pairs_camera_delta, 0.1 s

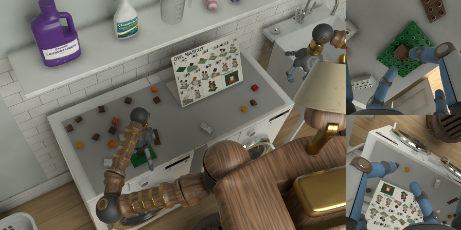R 587 -169 1704, -5 56 83, -97 18 -18, 44, tips 0 -32 179, 146 0 158, 0 32 179, -146 0 158. L -161 165 1819, -6 56 82, 88 -36 31, 40, tips 0 29 178, 125 0 173, 0 -30 178, -125 0 173. Base. Camera 1674, 5 -56 -83

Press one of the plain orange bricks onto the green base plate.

R: position x=+0 y=+0 z=+0 grip=-1 thumb thumb_x=+0 thumb_y=+0 thumb_z=+0 index index_x=+1 index_y=+0 index_z=-1 middle middle_x=+0 middle_y=+0 middle_z=+0 ring ring_x=-1 ring_y=+0 ring_z=-1 | L: position x=-33 y=-21 z=-14 rotation rx=-0.8 ry=+8.1 rz=+12.0 grip=+4 thumb thumb_x=+0 thumb_y=+3 thumb_z=+1 index index_x=+16 index_y=+0 index_z=-11 middle middle_x=+0 middle_y=-1 middle_z=+1 ring ring_x=-16 ring_y=+0 ring_z=-11 | base forward=+0 left=+0 turn_left=+0.0
